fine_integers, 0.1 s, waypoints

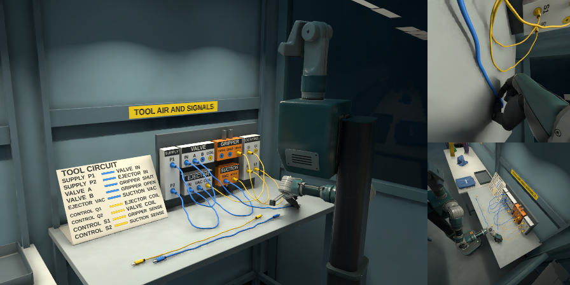R 282 -488 1, -35 -53 -77, 80 -60 5, 4, tips 17 32 106, 18 58 108, 7 44 74, -10 40 66, -22 39 59. Base. Camera -340 1050 661, 58 -79 -21, -81 -59 1
28162,-48806,125,24007,11760,-8310,385,1669,3193,10646,1833,5781,10803,670,4374,7375,-1006,4036,6575,-2162,3896,5919,0,0,0

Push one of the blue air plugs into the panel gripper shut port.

28118,-48809,-75,23990,11759,-8302,0,1969,4593,9946,2133,4581,10003,670,4374,7075,-1006,4036,6275,-2062,3896,5719,-1,4,-2
